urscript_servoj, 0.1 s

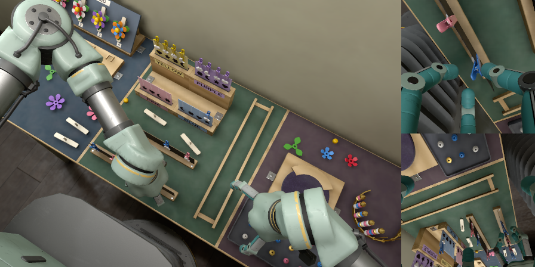R joints 78 59 -75 136 -126 105 94, 366 -219 199, 6 17 -98, -62 78 9, 135, tips 0 -76 146, 65 37 147, -65 38 146. L joints 91 13 -115 128 -130 83 94, 315 29 87, 0 0 -100, 100 0 0, 32, tips 0 26 147, 19 -11 147, -20 -12 147. Torso joints 413. Base. Camera 224 -139 897, 32 16 -93, 51 -86 3
servoj([1.3594, 1.0369, -1.3162, 2.3710, -2.1983, 1.8393, 1.6400]) # right
rq_move(13) # right
set_thumb([0.000, -0.076, 0.146]) # right
set_index([0.065, 0.037, 0.147]) # right
set_middle([-0.065, 0.038, 0.146]) # right
servoj([1.5836, 0.2289, -2.0116, 2.2284, -2.2625, 1.4520, 1.6329]) # left
rq_move(198) # left
set_thumb([0.000, 0.026, 0.147]) # left
set_index([0.019, -0.011, 0.147]) # left
set_middle([-0.020, -0.012, 0.147]) # left
set_torso([0.413])
set_base([0.000, 0.000, 0.0000])

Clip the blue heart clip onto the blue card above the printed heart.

rq_move(12) # right
set_middle([-0.066, 0.038, 0.146]) # right
rq_move(208) # left
set_thumb([0.000, 0.028, 0.147]) # left
set_index([0.014, -0.008, 0.147]) # left
set_middle([-0.016, -0.010, 0.147]) # left
set_base([0.000, 0.000, -0.0001])
